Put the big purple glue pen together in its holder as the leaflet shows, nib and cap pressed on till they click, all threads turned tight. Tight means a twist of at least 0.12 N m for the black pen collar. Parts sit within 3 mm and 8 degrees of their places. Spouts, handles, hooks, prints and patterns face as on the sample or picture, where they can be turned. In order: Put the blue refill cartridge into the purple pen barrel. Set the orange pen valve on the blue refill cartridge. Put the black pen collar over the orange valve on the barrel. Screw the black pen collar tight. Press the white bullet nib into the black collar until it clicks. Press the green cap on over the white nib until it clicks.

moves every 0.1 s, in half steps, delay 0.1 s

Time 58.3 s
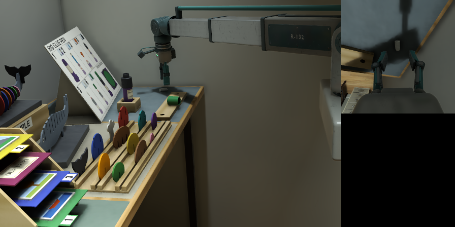C518 R486621731497599514478486597054e501563702

R498538504
R500542504
R500534504
R501524503
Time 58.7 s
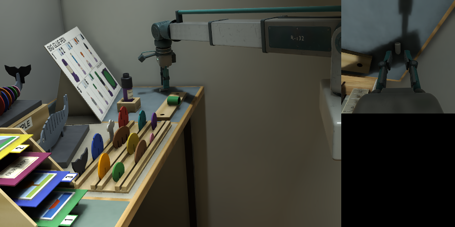C518 R486626732497599513478486596031e501568703

R499512502
hold
hold
hold
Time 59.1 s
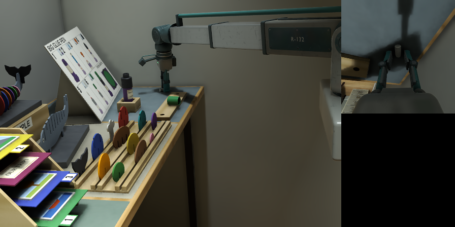C518 R486629732496599513478486596031e501571703

R500500500500500500469
hold
hold
hold
hold
